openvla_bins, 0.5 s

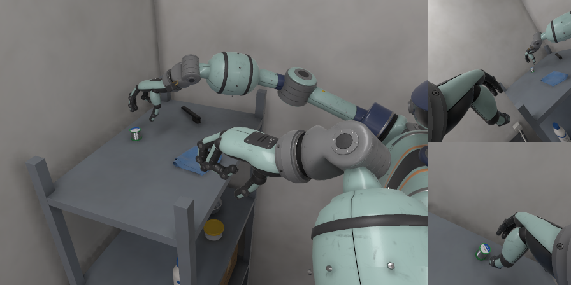R -221 -94 997, -32 79 53, -85 -49 21, 52, tips 15 13 125, 24 80 126, 6 81 125, -10 40 66. L 17 56 515, -38 62 69, 72 67 -21, 53, tips 15 -13 125, 24 -80 125, 6 -81 125, -10 -40 66. Camera 911, 0 -85 -52

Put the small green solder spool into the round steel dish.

125 126 130 127 127 129 140 128 128 128 128 128 128 128 128 128 128 128 128 129 128 126 130 128 130 141 128 128 128 128 128 128 128 128 128 128 128 128
